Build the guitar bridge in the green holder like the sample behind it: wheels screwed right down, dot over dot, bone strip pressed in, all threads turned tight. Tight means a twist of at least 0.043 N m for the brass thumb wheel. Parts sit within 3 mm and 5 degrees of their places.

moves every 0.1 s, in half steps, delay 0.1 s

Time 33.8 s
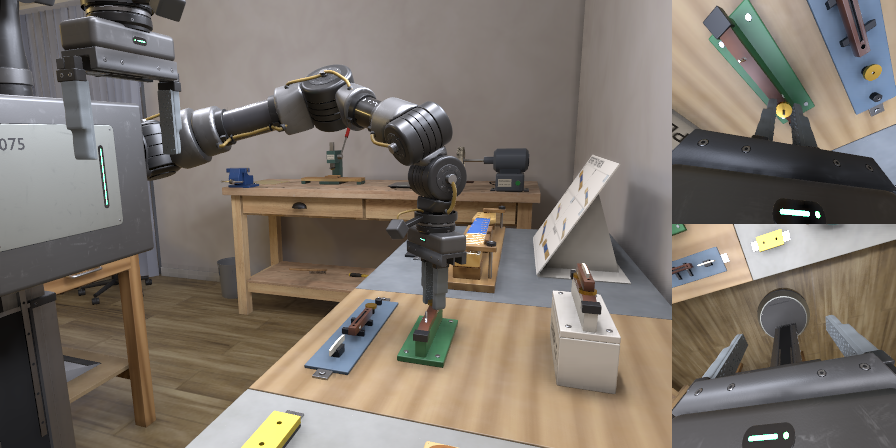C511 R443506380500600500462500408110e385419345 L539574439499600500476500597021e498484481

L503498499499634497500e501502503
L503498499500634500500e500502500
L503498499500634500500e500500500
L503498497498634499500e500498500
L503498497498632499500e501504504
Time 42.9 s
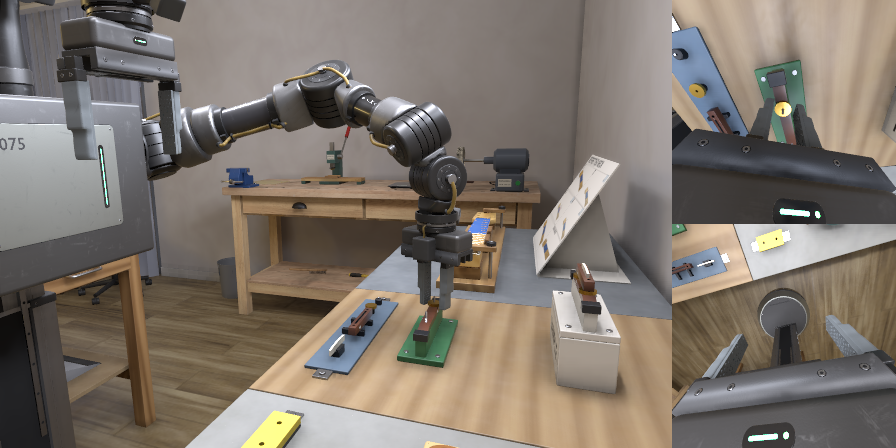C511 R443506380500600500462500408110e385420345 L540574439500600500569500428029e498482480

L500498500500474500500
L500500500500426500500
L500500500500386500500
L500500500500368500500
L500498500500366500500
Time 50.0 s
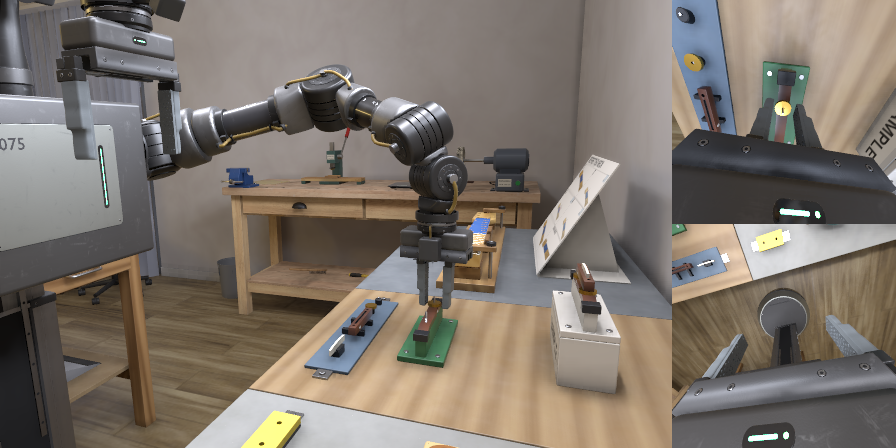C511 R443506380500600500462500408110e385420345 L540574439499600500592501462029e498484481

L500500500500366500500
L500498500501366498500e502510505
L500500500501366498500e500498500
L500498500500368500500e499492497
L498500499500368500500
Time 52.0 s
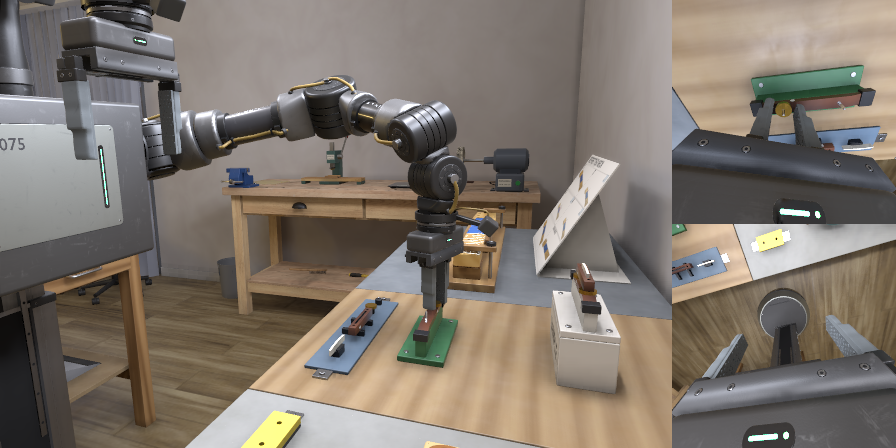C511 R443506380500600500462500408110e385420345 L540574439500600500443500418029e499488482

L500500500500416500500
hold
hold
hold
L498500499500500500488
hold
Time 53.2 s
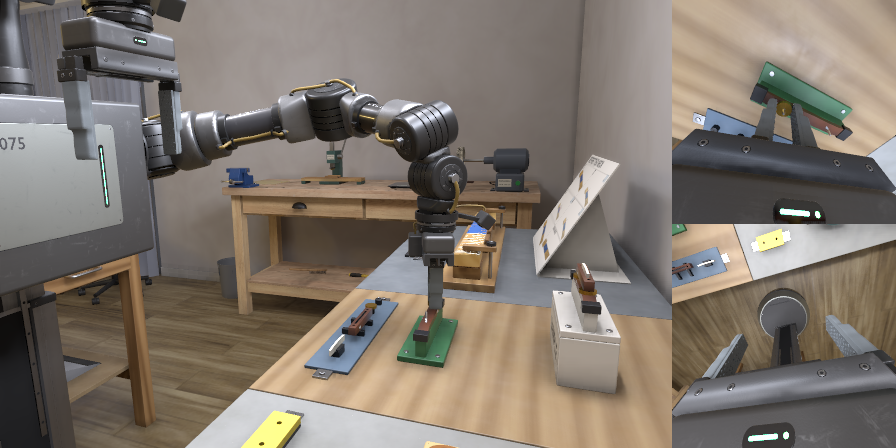C511 R443506380500600500462500408110e386419345 L540574439500600501488501401021e499489482

L501500498498598499500e495476496
L501500498500628500500
L500500500500632500500
L500500500500632500500
L500500500500632500500e499494497
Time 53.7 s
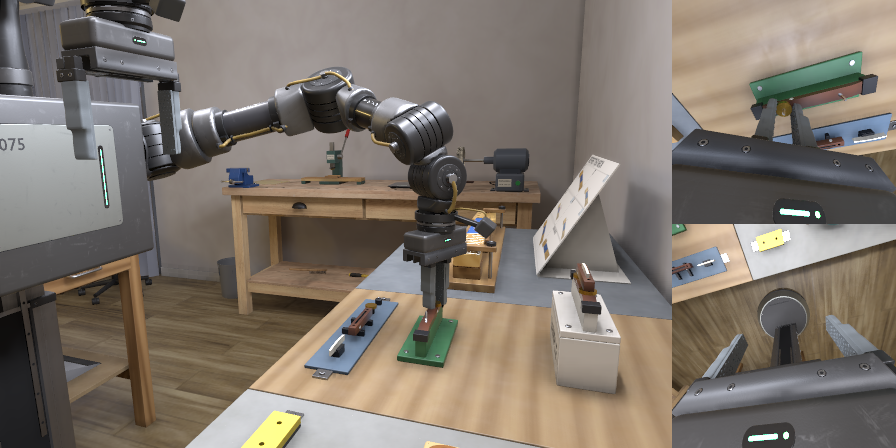C511 R443506380500600500462500408110e385420345 L540574439500600500416500445021e498485481

L500500500500634500500e501502498
L502500501500634500500
L502500501500634500500e500500500
L502500501501634498500e501502503
L503500499501634498500e502508507
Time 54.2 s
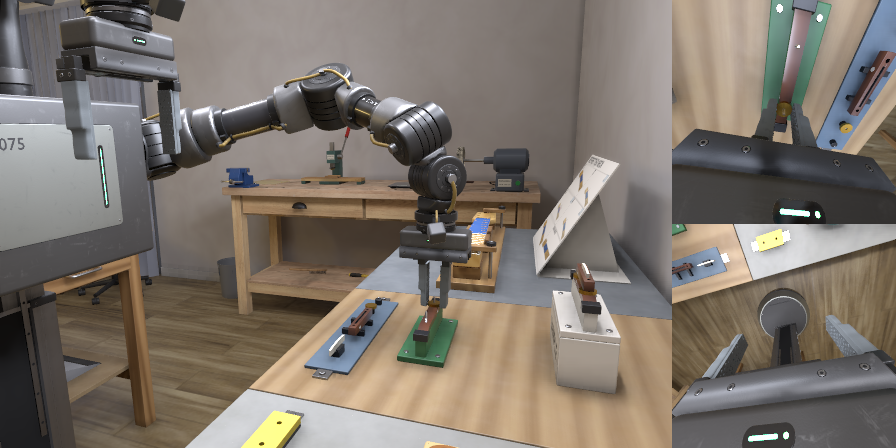C511 R443506380500600500462500408110e385420345 L539574439500600500414499552021e498483481

L503500499498632499500
L503500499498632499500e500498500
L503500499498634499500e501502503
L503500499501634498500
L503500499498634499500e500498500
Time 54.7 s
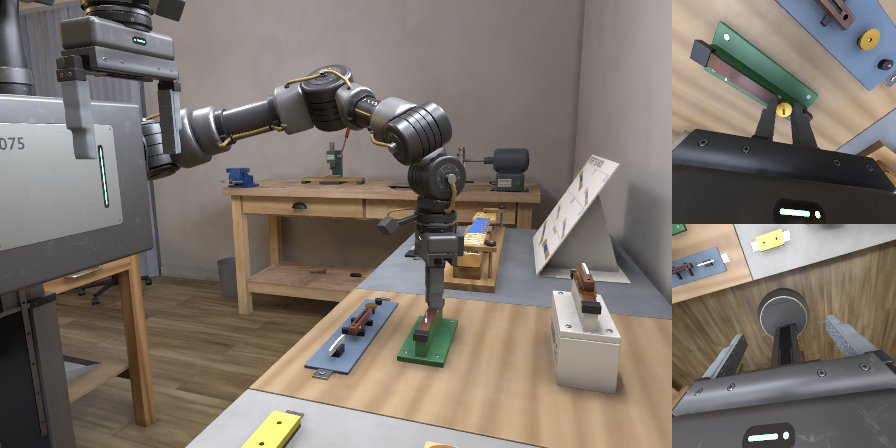C511 R443506380500600500462500408110e386419345 L539574439500600500520500598021e498483481

L503500497498634499500e501504504
L503500497498634499500e501504503
L503500497498634499500e500500500
L501500498500632500500e498496499
L501500498500632500500e500502500
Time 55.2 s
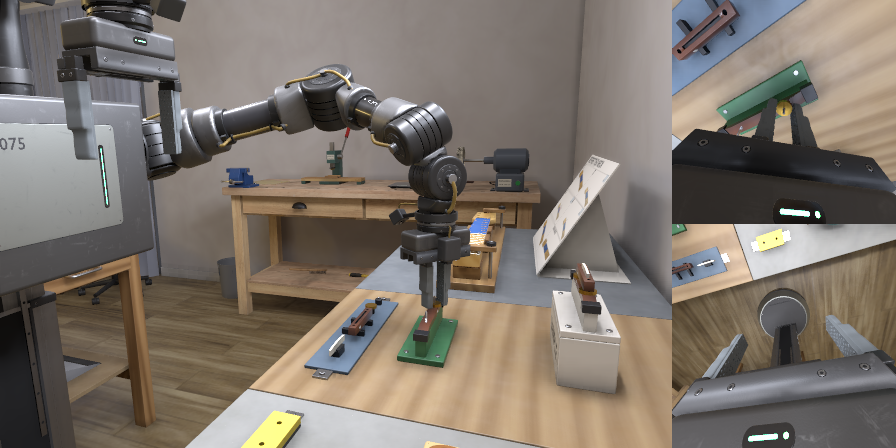C511 R443506380500600500462500408110e386419345 L540574439499600500594501535021e498484481

L501500498500634500500e500502500
L503500499498634499500
L503500499498626499500e497488497
L503500499500584500500
L503500499500536500500
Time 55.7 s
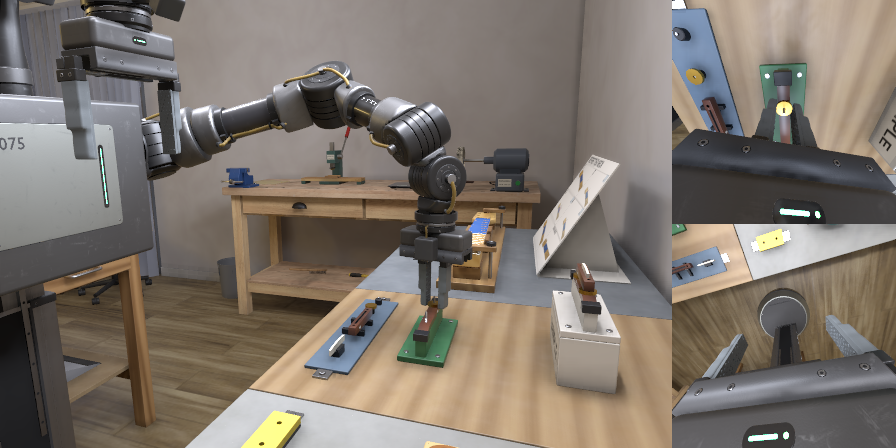C511 R443506380500600500462500408110e386419345 L539574439499600500572500430021e498482480

hold
hold
L503500499501500498510
L503500499501500498508
hold
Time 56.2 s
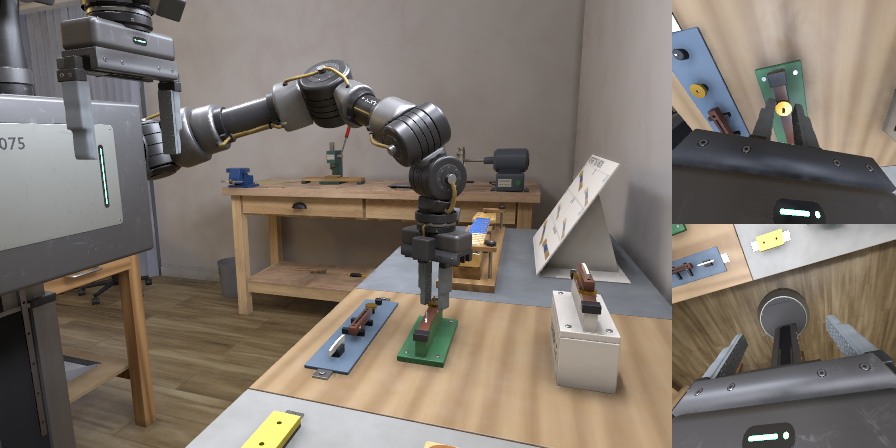C511 R443506380500600500462500408110e386419345 L540574439500600500569500427030e497482480

hold
L499498502500490500500
L499498502500450500500
L500500500498402499500
L500502500500374500500
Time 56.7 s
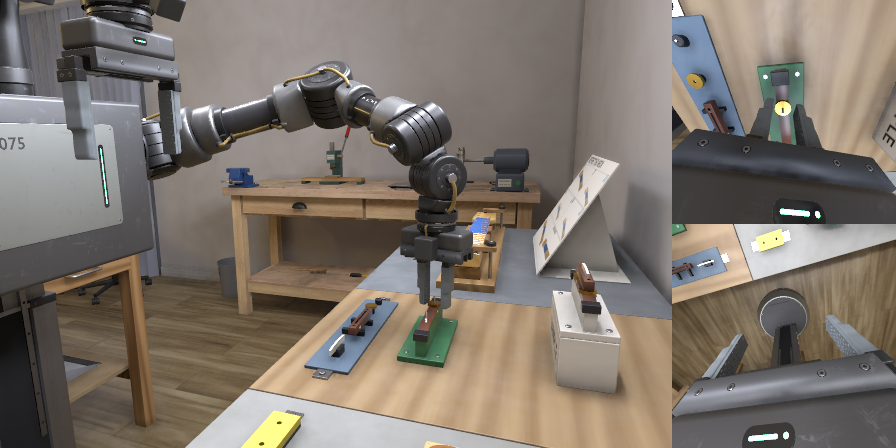C511 R443506380500600500462500408110e386419345 L540574439500600500582500443029e498482480

L500500500500368500500
L500500500500368500500
L500498500500366500500e502512505
L498500499500366500500e500500500
L498498499500366500500e499492497
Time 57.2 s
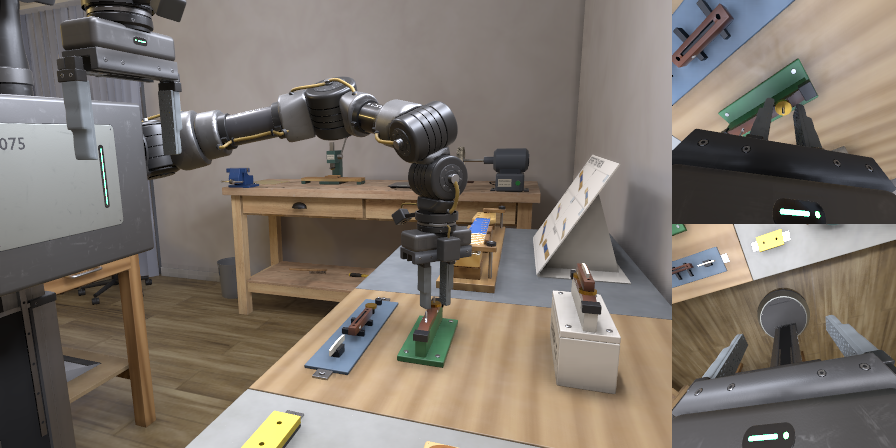C511 R443506380500600500462500408110e386419345 L540574439500600500587500549029e499488482

L498500499500366500500e500498500
L500500500500366500500e500500500
L500500500500366500500e501502498
L500500500500366500500e500500500
L500498500500366500500e501500498
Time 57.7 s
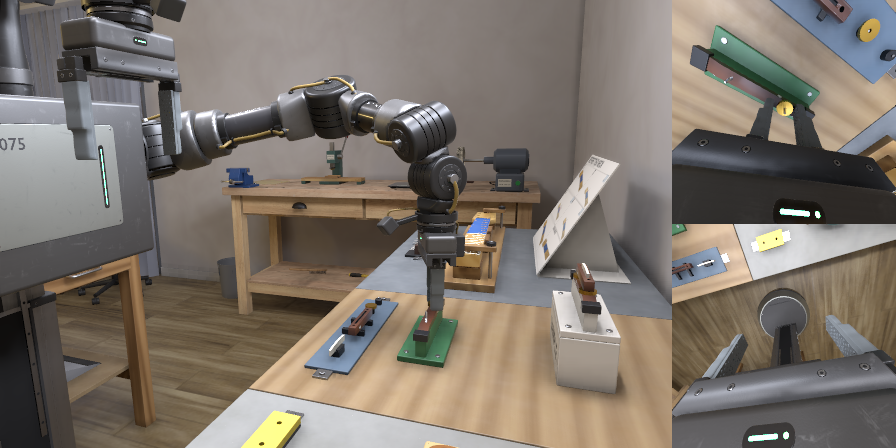C511 R443506380500600500462500408110e385420345 L540574439500600500494500600029e499488482

L500500500500366500500e501500498
L500500500500368500500e501502498
L500500500500366500500e501502498
L500498500500366500500e499496496
L500498500500366500500e499496496
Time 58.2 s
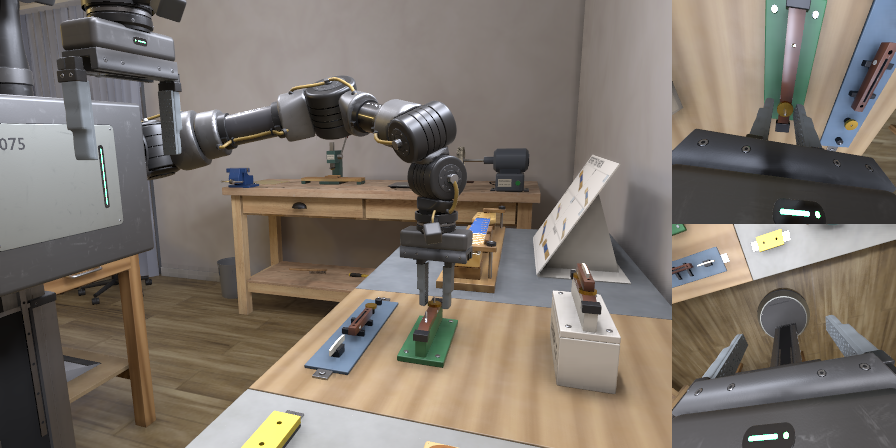C511 R443506380500600500462500408110e386420345 L540574439500600500407500537029e499488482

L498500499500368500500e501502498
L497500501500366500500e501500498
L499500502500366500500e500500500
L500500500500366500500e500502500
L500500500500366500500e500502500
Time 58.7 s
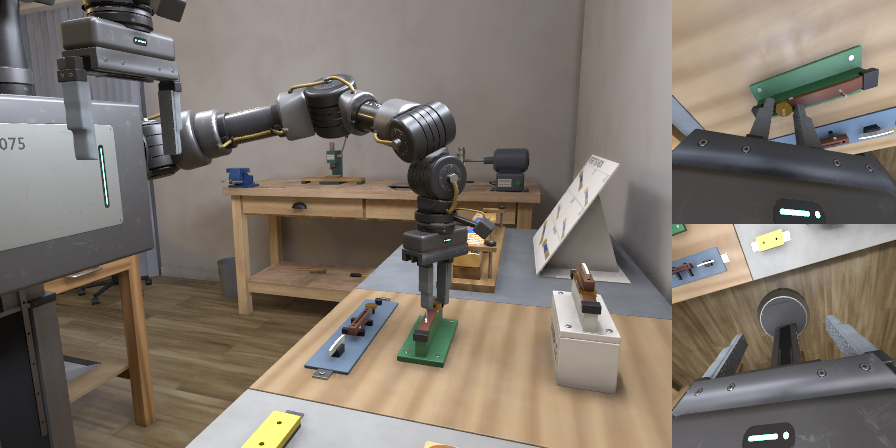C511 R443506380500600500462500408110e386419345 L540574439500600500426501433029e499487482

L500500500500376500500
L500498500500416500500
hold
L500500500500492500500
hold
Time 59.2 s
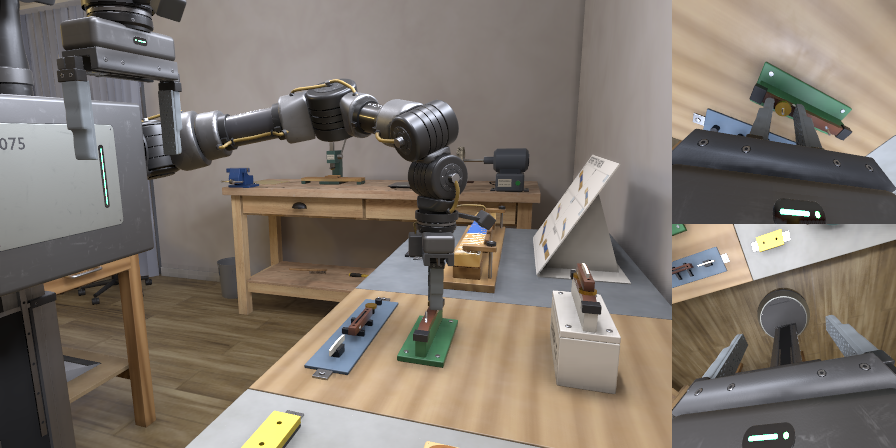C511 R443506380500600500462500408110e386419345 L540574439500600500487500401029e499489482

hold
hold
L500500500500502500488
hold
hold
hold
